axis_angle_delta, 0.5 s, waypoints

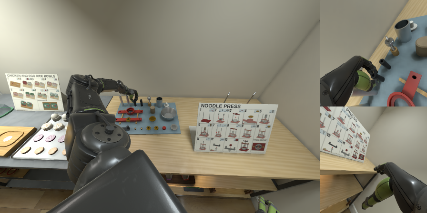R 368 -134 72, 58 0 -81, 81 -1 58, 96, tips 15 -12 123, 21 106 124, 4 106 125, -13 107 122, -28 104 102. L 340 747 68, 0 1 -100, -93 -38 0, 11, tips 15 -35 124, 23 -60 125, 6 -61 125, -10 -40 60, -21 -40 55. Base. Head 51 43. Camera 73 68 642, 46 57 -68, 78 -63 0

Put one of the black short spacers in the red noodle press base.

right position: 0.0 0.0 0.0; thumb: 0.0 0.0 0.0; index: 0.0 0.0 0.0; ring: 0.0 0.0 0.0
left position: 0.1 0.0 6.0; gripper: 0.0; thumb: 0.1 -1.4 -0.5; index: -0.1 0.7 -0.3; middle: 0.0 0.8 -0.3; ring: 0.0 -0.1 -0.3; little: 0.0 -0.1 -0.2
base: 0.0 0.0 0.0
head: -0.2 -0.1
